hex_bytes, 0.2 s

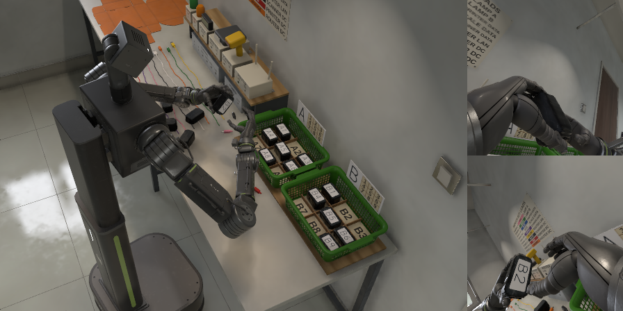R 31 1313 1430, -59 0 81, 75 -36 55, 60, tips 13 4 105, 17 76 105, 3 77 105, -11 79 102, -23 76 91. L -29 1301 1498, 59 0 -81, -62 64 -45, 80, tips 12 11 103, 18 -82 105, 4 -82 105, -11 -81 102, -23 -76 91. Base. Camera 2370, 1 73 68, 100 -1 0

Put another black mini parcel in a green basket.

8167F9831800803A3F32E8017D580080080080080080380C8008008008008008007F981A88B7F07E8A81333800800800800800800800800800800800800800800800800800800
